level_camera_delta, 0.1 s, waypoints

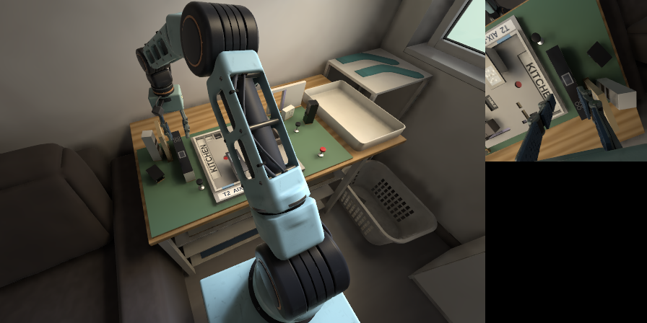R -243 551 578, 0 100 0, -98 0 -22, 50. Base. Camera 730, 0 78 63, 100 0 0

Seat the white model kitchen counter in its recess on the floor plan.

R486550505500478500500
